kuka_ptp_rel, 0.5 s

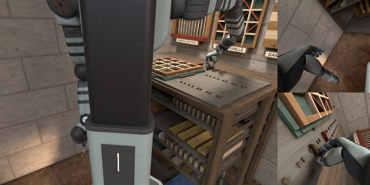R joints 104 43 -7 56 -36 -23 -67, 570 -482 867, 14 -16 -98, 77 64 0, 15, tips 13 25 104, 20 53 105, 5 53 105, -8 34 55. L joints 24 1 9 53 34 66 43, 155 257 490, 7 3 -100, -90 -42 -8, 81, tips 13 10 103, 18 -89 104, 3 -89 105, -11 -90 102. Torso joints 768. Base. Camera -578 -86 1150, 91 6 -40, 7 -100 3

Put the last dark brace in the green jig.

R: PTP_REL {A1 -1.65, A2 0.08, A3 0.95, A4 -1.19, A5 -0.16, A6 0.10, A7 0.10}
R: GRIP(0.0)
R: SET_thumb({thumb_x 0.1, thumb_y 3.2, thumb_z 0.1})
R: SET_index({index_x 0.1, index_y -7.0, index_z 0.2})
R: SET_middle({middle_x 0.0, middle_y -7.4, middle_z 0.2})
